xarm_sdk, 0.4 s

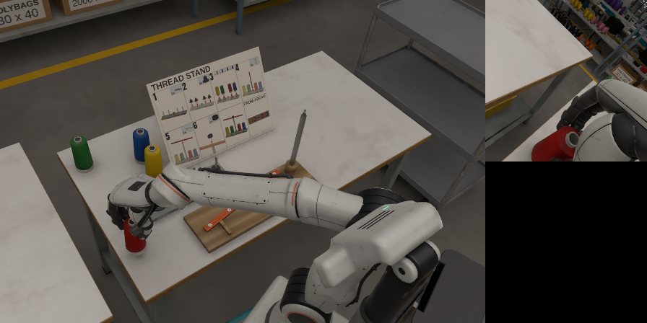R 528 108 887, 1 1 -100, 100 0 1, 41, tips 21 34 176, 33 96 178, 9 96 177, -14 58 84, -30 58 75. Base. Camera -16 523 1890, 34 -58 -74, -81 -58 8
arm.set_servo_cartesian([528.0, 108.0, 886.8, 179.6, -0.6, 90.2])
arm.set_gripper_position(254)
arm.move_thumb(21.4, 33.8, 176.2)
arm.move_index(33.4, 95.9, 177.6)
arm.move_middle(8.8, 95.6, 177.4)
arm.move_ring(-14.1, 57.6, 83.9)
arm.move_little(-30.4, 57.7, 75.5)
base.move(0.0, 0.0, 0.0)

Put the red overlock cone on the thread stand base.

arm.set_servo_cartesian([534.0, 53.3, 960.6, 179.9, -0.8, 85.1])
arm.set_gripper_position(163)
arm.move_thumb(22.4, 50.9, 172.3)
arm.move_index(32.0, 87.5, 175.8)
arm.move_middle(8.7, 86.7, 174.3)
arm.move_ring(-14.0, 58.7, 80.2)
arm.move_little(-30.6, 59.2, 72.7)
base.move(0.0, -0.2, 0.0)
